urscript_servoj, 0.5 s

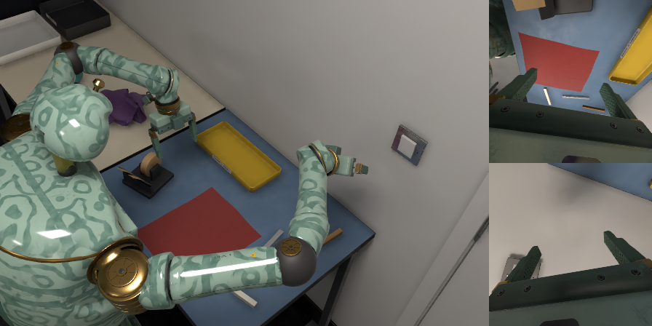R joints 113 39 -103 84 82 -58 40, 718 -226 309, 74 9 -67, -39 87 -31, 110. L joints 103 50 -88 116 129 -96 4, 445 161 234, 0 -25 -97, 100 0 0, 110. Torso joints 288. Base. Camera -96 -734 1282, 46 51 -73, 78 -63 5
servoj([1.9706, 0.6891, -1.8036, 1.4587, 1.4312, -1.0201, 0.7028]) # right
rq_move(0) # right
servoj([1.7926, 0.8764, -1.5427, 2.0207, 2.2456, -1.6676, 0.0702]) # left
rq_move(0) # left
set_torso([0.288])
set_base([0.000, 0.000, 0.0000])

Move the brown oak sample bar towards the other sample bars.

servoj([1.8910, 0.6888, -1.7206, 1.3990, 1.7806, -1.4302, 1.1095]) # right
servoj([1.7941, 0.8761, -1.5424, 2.0208, 2.2475, -1.6686, 0.0710]) # left
set_base([0.000, 0.000, 0.0002])
